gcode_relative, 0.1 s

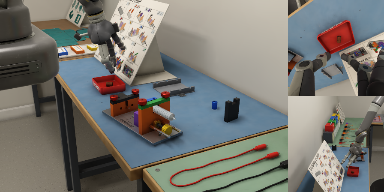R 490 414 103, 26 -1 -97, 55 83 14, 29, tips 0 -28 176, 30 124 157, 0 25 177, -30 124 157. Camera -17 -755 494, 45 81 -38, 87 -49 -2

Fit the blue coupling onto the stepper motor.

G91 G1 X7.6 Y-12.9 Z18.2 A-0.5 B0.0 C-1.7 S29.6
